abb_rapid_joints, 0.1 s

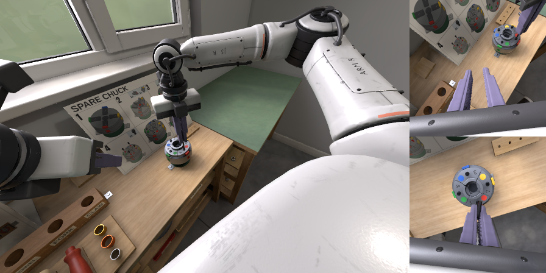R joints 111 38 -108 100 -73 83 67, 459 -169 154, -2 1 -100, -15 -99 -1, 5. L joints 85 30 -62 131 -108 99 64, 407 35 242, 47 -27 -84, -50 -87 0, 23. Torso joints 313. Base. Camera 137 -45 504, 58 -40 -71, -56 -83 0
T_ROB_R: MoveAbsJ [110.8,37.9,-107.6,99.8,-73.3,83.1,66.9], vmax, fine, tool0;
T_ROB_R: g_MoveTo 4.6;
T_ROB_L: MoveAbsJ [85.0,29.7,-62.2,131.0,-108.1,99.4,64.1], vmax, fine, tool0;
T_ROB_L: g_MoveTo 22.5;
Set_torso [313.3];
Set_base [0.0,0.0,0.0];

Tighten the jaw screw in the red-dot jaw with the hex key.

T_ROB_R: MoveAbsJ [112.6,37.2,-110.6,99.8,-72.0,80.9,95.0], vmax, fine, tool0;
T_ROB_R: g_MoveTo 0.0;
T_ROB_L: MoveAbsJ [84.8,29.7,-62.3,131.0,-108.3,99.3,64.0], vmax, fine, tool0;
Set_torso [314.4];
Set_base [-0.1,0.0,0.0];
